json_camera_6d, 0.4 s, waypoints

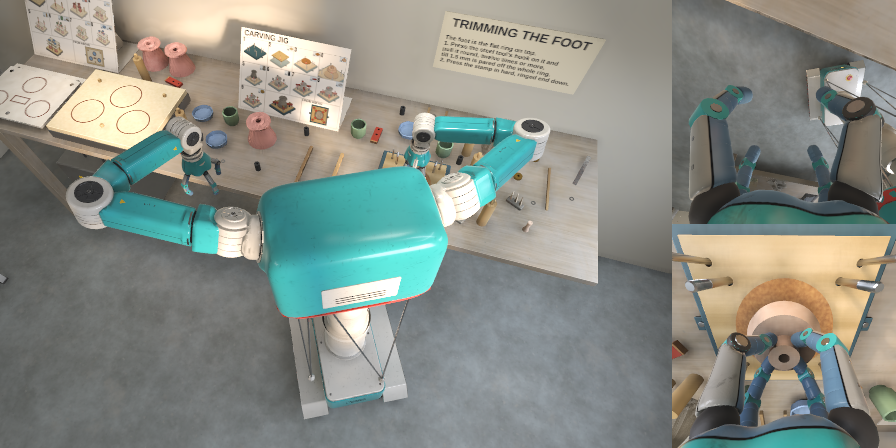R 261 -174 1472, 0 51 86, -47 -76 45, 26, tips 0 -19 123, 19 0 123, 0 20 122, -20 0 123. L -402 -129 1328, 0 52 85, 69 -62 38, 90, tips 0 52 123, 51 0 123, 0 -52 123, -52 0 123. Base. Camera 1256, 0 -52 -86
{"right": {"position": [0.261, -0.174, 1.472], "rotation": [-0.881, 0.405, -0.246, -0.474, -0.757, 0.450], "gripper": 0.026, "thumb": [0.000, -0.019, 0.123], "index": [0.019, 0.000, 0.123], "middle": [0.000, 0.020, 0.122], "ring": [-0.020, 0.000, 0.123]}, "left": {"position": [-0.402, -0.129, 1.328], "rotation": [-0.722, -0.593, 0.356, 0.692, -0.616, 0.377], "gripper": 0.090, "thumb": [0.000, 0.052, 0.123], "index": [0.051, 0.000, 0.123], "middle": [0.000, -0.052, 0.123], "ring": [-0.052, 0.000, 0.123]}, "base": [0.000, 0.000, 0.000]}

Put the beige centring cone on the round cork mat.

{"right": {"position": [0.260, -0.166, 1.485], "rotation": [-0.880, 0.406, -0.246, -0.475, -0.757, 0.450], "gripper": 0.011, "thumb": [0.000, -0.008, 0.118], "index": [0.003, -0.002, 0.115], "middle": [0.000, 0.006, 0.116], "ring": [-0.005, -0.002, 0.116]}, "left": {"position": [-0.402, -0.129, 1.328], "rotation": [-0.722, -0.593, 0.356, 0.692, -0.616, 0.377], "gripper": 0.090, "thumb": [0.000, 0.052, 0.123], "index": [0.051, 0.000, 0.123], "middle": [0.000, -0.051, 0.123], "ring": [-0.052, 0.000, 0.123]}, "base": [0.000, 0.000, 0.000]}
